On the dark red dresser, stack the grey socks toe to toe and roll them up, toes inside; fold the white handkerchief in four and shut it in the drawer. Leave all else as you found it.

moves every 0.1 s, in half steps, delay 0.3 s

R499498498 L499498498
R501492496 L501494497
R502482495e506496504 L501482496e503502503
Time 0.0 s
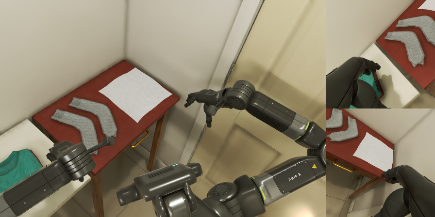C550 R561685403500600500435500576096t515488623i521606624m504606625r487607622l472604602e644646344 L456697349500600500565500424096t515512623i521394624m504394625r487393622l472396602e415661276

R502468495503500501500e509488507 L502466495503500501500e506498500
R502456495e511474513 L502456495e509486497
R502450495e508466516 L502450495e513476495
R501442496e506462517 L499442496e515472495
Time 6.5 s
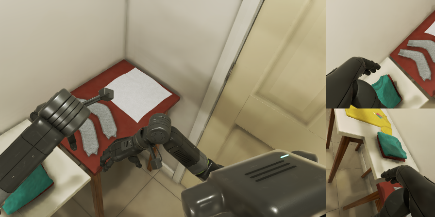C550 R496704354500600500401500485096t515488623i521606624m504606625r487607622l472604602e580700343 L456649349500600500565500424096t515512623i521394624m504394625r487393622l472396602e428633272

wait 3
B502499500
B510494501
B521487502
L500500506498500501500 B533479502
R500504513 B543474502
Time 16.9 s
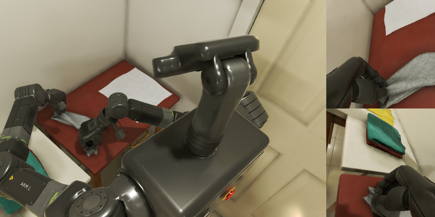C550 R465722381501600500406501465000t516543625i521558625m503551626r487549621l472551610e560698399 L426722420500600500470500405000t514461625i521448626m504449626r487453622l473451609e428664322

L502498499
hold
hold
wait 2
L504498499
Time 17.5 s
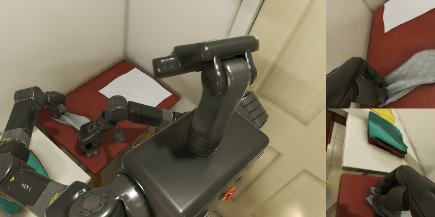C550 R464724381500600500406500465000t516543625i521558625m503550626r487549621l472551610e560698399 L426724420500600500470500405000t514461625i521448626m504449626r487453622l473451609e428666322

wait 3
R502496499t500506497i500499499m501498498r500502501l500502500 L501496497t501490497i500504498m500501499r500497500l499497500
R504494501t499495500i500506501m500508500r500509501l498509501 L501494496t501503499i500492500m500490500r499489501l496488502
R507488502t499482500i500513501m500517500r500519501l500516501 L501488496t501518499i500480500m500479500r498475501l498474501
R508480504t498477501i500514501m500522501r500524501l500517500 L500480494t501523499i499477499m501476500r499473500l501477500
R511466513500504500500t499482500m500515499r500515499 L500464489t500519500m501484500r501481499l502485499
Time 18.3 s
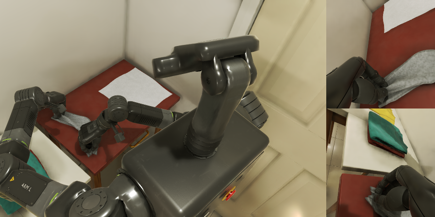C550 R465724381500600500406500465000t516543624i521558624m504551626r487550622l472552610e560698399 L426724419500600500470500405000t514461625i522447626m503448626r487452622l472450610e428665321

R516456526500508500500r500507499l501507499 L502452482500496500500r502491499l502492498
R525452544500514500500l501506499 L509444471500492500500l501495499
R531458561500520500500r500501500 L515446458500488500500e468478452
R535466579500526500500 L523454447500484500500
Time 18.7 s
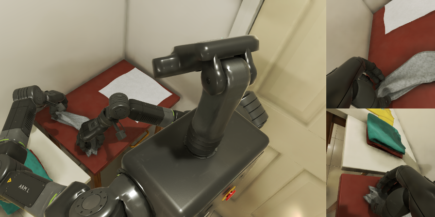C550 R466720383500600500406500467036t515522625i521573626m504572626r487573622l472570610e561697402 L426719418500600500471500404043t515482624i521424625m504423626r487424622l472424610e425664318

R538472588500530500500 L531464440500478500500
R540480592500532500500 L540480434499474498500
R539488595500534500500 L544488433499470498500
R537494597500536500500 L546496434499470498500
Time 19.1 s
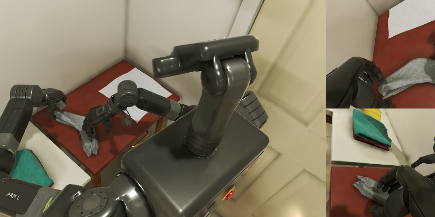C550 R471712394500600500402500479038t515520624i521573626m504573625r487574622l473575609e565695406 L428710411500600501478501402046t515484625i521423625m504423626r488422622l473420609e420661310

R535498598502538499500 L550500437500470500500
R536500600502538499500 L555506440500472500500
R535502598502536499500 L559508445503472501500
R537502597500536500500 L563512450504476501500
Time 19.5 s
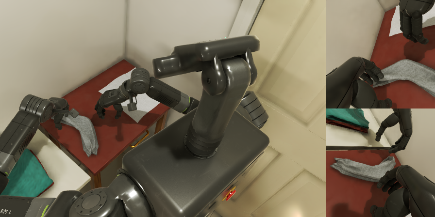C550 R479710413500600499400500503038t515520624i521573626m504573625r487574622l473575609e574693410 L437707397500600501498501400046t515484625i521423625m504423626r488422622l473420609e418662296

R541504596500536500500 L564516453504478501500
R546506596500536500500 L566518455507480502500
R547508594502534499500e520496503 L567518456507482502500
R549508595502534499500 L570520458507482502500e528542490
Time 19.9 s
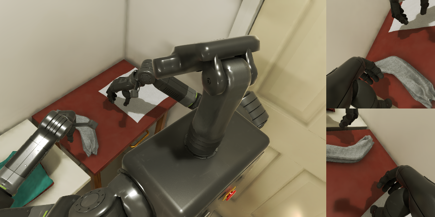C550 R487710436500600499405500532038t515520624i521573626m504573625r487574622l473575609e581690413 L450710385499600504519504402046t515484625i521423625m504423626r488422622l473420609e421669287

R547508587502532499500 L565518462507484502500
R531504555502520499500 L542510474504490501500
R512502521
R501498502500502500500
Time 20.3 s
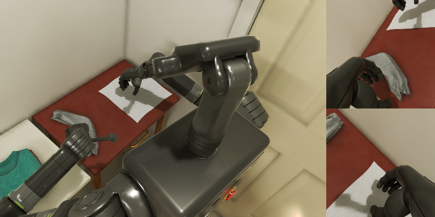C550 R495712453500600499414500551038t515520624i521573626m504573625r487574622l473575609e584689413 L461713377497600508530508405046t515484625i521423625m504423626r488422622l473420609e425676285

hold
hold
hold
R499498498
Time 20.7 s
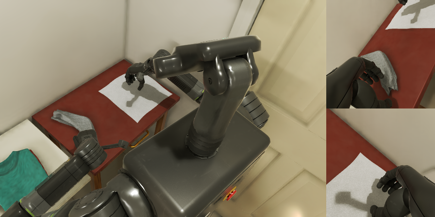C550 R499713461500600500419500559038t515520624i521573626m504573625r487574622l473575609e586688414 L467715374497599510535510407046t515484625i521423625m504423626r488422622l473420609e428679284

hold
R497498499
hold
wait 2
Re492510490
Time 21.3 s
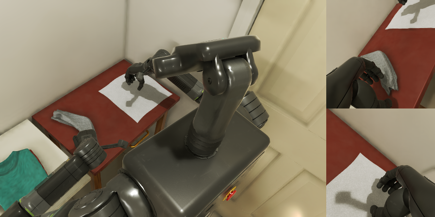C550 R499713461500600499419500559038t515520624i521573626m504573625r487574622l473575609e585688414 L467715374497599510534510407046t515484625i521423625m504423626r488422622l473420609e428679284

R499498498e475526473
Re457538458
R499498498502500499500e451538452
Re446534451
Re442530453
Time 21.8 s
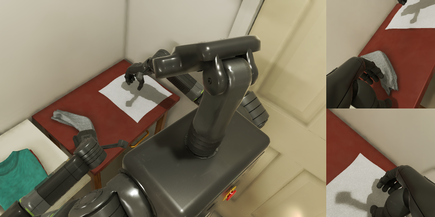C550 R499713461500600499419500559038t515520624i521573626m504573625r487574622l473575609e583691412 L467715374497599510534510407046t515484625i521423625m504423626r488422622l473420609e428679284

Re446524458
hold
R502498499
hold
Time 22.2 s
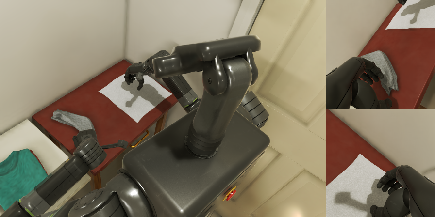C550 R499713460500600500419500559038t515520624i521573626m504573625r487574622l473575609e570699400 L467715374497599510534510407046t515484625i521423625m504423626r488422622l473420609e428679284

hold
hold
L501516515
L500532530
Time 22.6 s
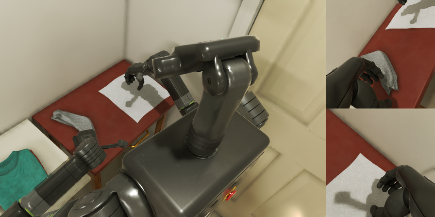C550 R499713460500600500419500559038t515520624i521573626m504573625r487574622l473575609e569699399 L467715374497599510534510407046t515484625i521423625m504423626r488422622l473420609e428679284

L501540532
L500534523
L500530513
L499524504
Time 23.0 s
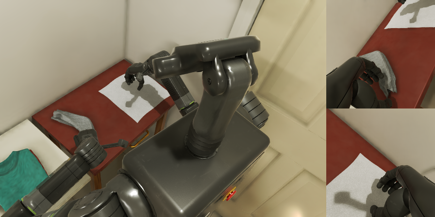C550 R499713460500600500419500559038t515520624i521573626m504573625r487574622l473575609e569699399 L467718377497599510534510407046t515484625i521423625m504423626r488422622l473420609e429681286

L500514500
hold
L500500500
hold
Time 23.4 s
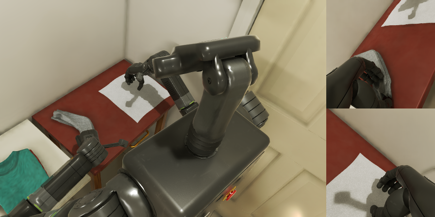C550 R499713461500600500419500559038t515520624i521573626m504573625r487574622l473575609e569699399 L467724381497599509534510407046t515484625i521423625m504423626r488422622l473420609e431683288

hold
Lt500494500i500505500m500505500r500505500l500504500
hold
Lt500494500i500505500m500506500r500506500l500504500
L499502498t500495500i500504500m500506500r500506500l500504500
Lt500495500i500504500m500506500r500506500l500504500
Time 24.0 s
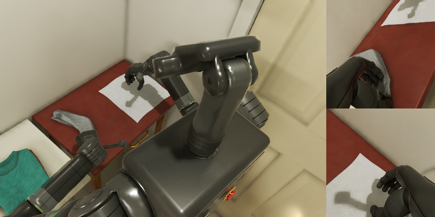C550 R499713460500600500419500559038t515520624i521573626m504573625r487574622l473575609e569699399 L467725381497599510534510407042t515482625i521426625m504425626r488425622l473423609e431683288

Lt500495500i500504500m500506500r500506500l500504500
Lt500495500i500504500m500506500r500506500l500505500
Lt500494499i500504500m500506499r500506500l500505500
L499502498498498501500t500494499i500504500m500506499r500506500l500505500
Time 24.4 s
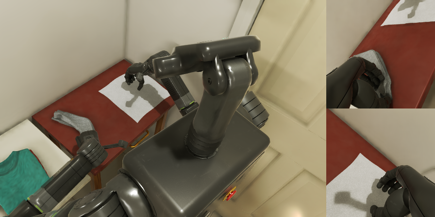C550 R499713460500600500419500559038t515520624i521573626m504573625r487574622l473575609e569699399 L467725381497599510534510407032t515478625i521430625m504432626r488431622l472427609e431683287

Lt500494500i500505500m500506500r500506499l500505500
Li500505500r500506499l500506500
Lt500496500i500505500m500505500r500506500l500506500
L501502497t500495500i500505500m500505500l500506500
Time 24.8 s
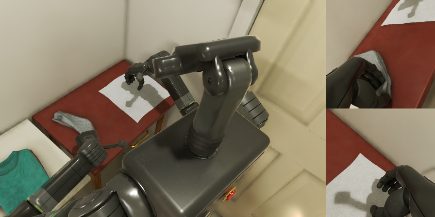C550 R499713460500600500419500559038t515520624i521573626m504573625r487574622l473575609e569699399 L466725381497600509535509407019t515471624i521436625m504439625r488440622l472434609e432683288

Lt500495500i500505500m500505500r500505500l500506500
Lt500495500i500505500m500505500r500505500l500506500
Lt500494500i500506500m500505500r500505500l500506500
Lt500494500i500506500m500505500r500505500l501506500
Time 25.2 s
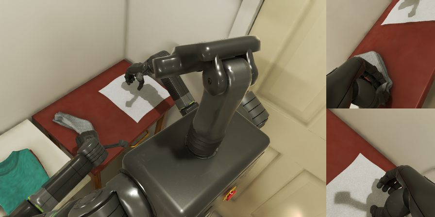C550 R499713461500600500419500559038t515520624i521573626m504573625r487574622l473575609e569699399 L466725381496600509535510407009t515467624i521441625m504444625r488446622l472440609e432683288

L501500497495500498500t500492499i500507499m500506499l501505500
L498482501484498491500m500502499e486484526
L495462508473494484500t501489497i500507498m500504498e480474550
L486450526468492482500t501484495i499508497m500505497
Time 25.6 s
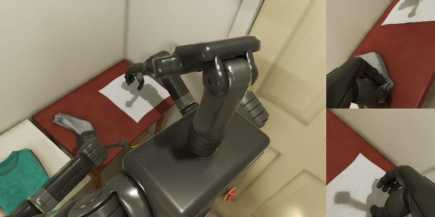C550 R499713461500600500419500559038t515520624i521573626m504573625r487574622l473575609e569699399 L466725381496600509535510407002t515464626i521445627m504449626r488451622l472448610e432683288

L483454540467494480500t502482494i499509496m500506497
L477464553466494483500
L472476559464492483500
L474490563465492485500i499510497
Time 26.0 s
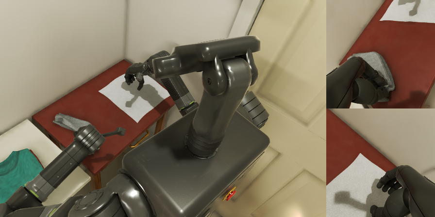C550 R499713460500600500419500559038t515520624i521573626m504573625r487574622l473575609e569699399 L466720382505600494538492408000t515464626i521448626m504449626r488453622l473451610e429679296

L475504560468492488500
L477518553474494492500
L479530542479496495500
L487540524489498498500
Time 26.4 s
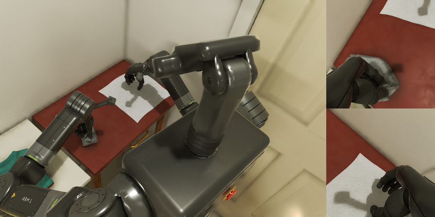C550 R499713461500600500419500559038t515520624i521573626m504573625r487574622l473575609e569699399 L461715393518594470540465415000t515462625i521447626m503450626r488453622l473451610e430674315

L493538511496498499500
L497524503
hold
hold
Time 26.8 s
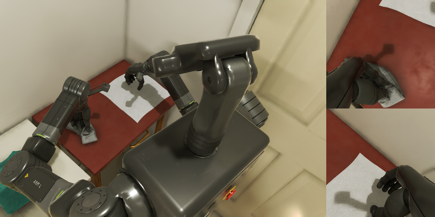C550 R499713461500600500419500559038t515520624i521573626m504573625r487574622l473575609e569699399 L457720401524587456541450423000t515463626i521448626m504450626r488453622l473451610e436671327

L501500497
hold
hold
hold
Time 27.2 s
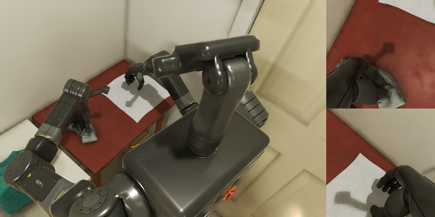C550 R499713461500600500419500559038t515520624i521573626m504573625r487574622l473575609e569699399 L457723402524587456541450424000t515463626i521448626m504450626r488453622l473451610e437672328

L499498496
hold
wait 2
L499496498513500508500t501486495i500507497m501502498r499497500l499498500
L498492501527500516500t501498498i500496500m500492500r500492500l498489501
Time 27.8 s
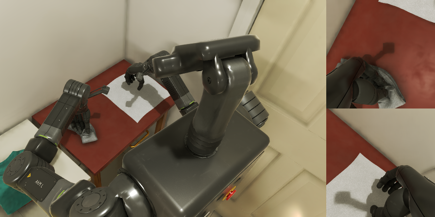C550 R499713461500600500419500559038t515520624i521573626m504573625r487574622l473575609e569699399 L457723402524587456541450424000t515463626i521448626m504450626r488453622l473451610e437672327

L496490501535500519500t500511499i500485501m500485500r499476502l497480501
L496488506537500519500t500515499i500480500m500483500r499477500l499479500e482508462
L495488508536500517500t500516500i500482499m500486500r500484500l502486499
L495486508534500517500t500508500i500490498m500491500r501494499l502493499
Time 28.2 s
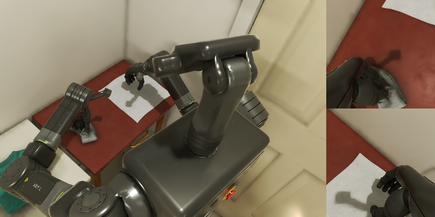C550 R499713461500600500419500559038t515520624i521573626m504573625r487574622l473575609e569699399 L456723403518593467544462419002t515464625i521448626m504446625r487448622l471444610e435673324

L496478506527500516500l502497499
L499470503524500513500
L501464491523500511500
L508466474524502513500
